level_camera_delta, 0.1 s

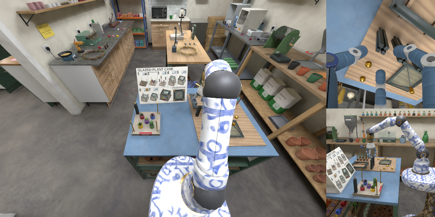R 265 547 534, 5 100 -1, 100 -5 3, 46, tips 0 -31 147, 27 16 146, -26 15 147. Base. Head 0 49. Camera 1605, 0 75 66, 100 0 0

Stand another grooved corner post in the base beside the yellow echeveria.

R504510500500500500499t500500500i500500500m500500500 B500500500 E499500
